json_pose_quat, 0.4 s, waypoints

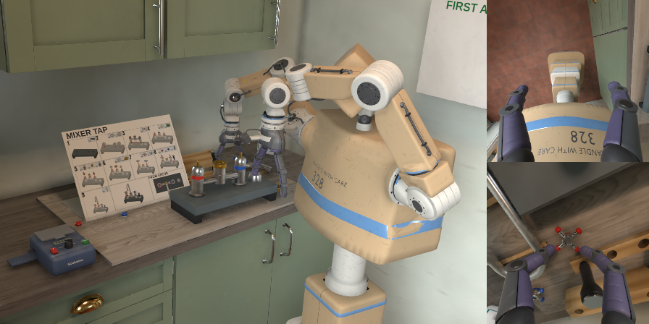R 61 -684 81, 0 0 -100, 97 -23 0, 39, tips 0 -28 146, 0 27 146. L 284 -33 307, 0 0 -100, 0 -100 0, 126, tips 0 75 146, 0 -74 147. Base. Camera 994 1107 864, -45 -82 -35, -88 47 6
{"right": {"position": [0.061, -0.684, 0.081], "rotation": [0.002, -0.784, -0.620, -0.001], "gripper": 0.039, "thumb": [0.000, -0.028, 0.146], "index": [0.000, 0.027, 0.146]}, "left": {"position": [0.284, -0.033, 0.307], "rotation": [0.001, -1.000, 0.000, 0.001], "gripper": 0.126, "thumb": [0.000, 0.075, 0.146], "index": [0.000, -0.074, 0.147]}, "base": [0.000, 0.000, 0.000]}

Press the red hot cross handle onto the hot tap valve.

{"right": {"position": [0.060, -0.686, 0.077], "rotation": [0.000, -0.786, -0.618, 0.003], "index": [0.000, 0.028, 0.147]}, "left": {"position": [0.284, -0.032, 0.307]}}
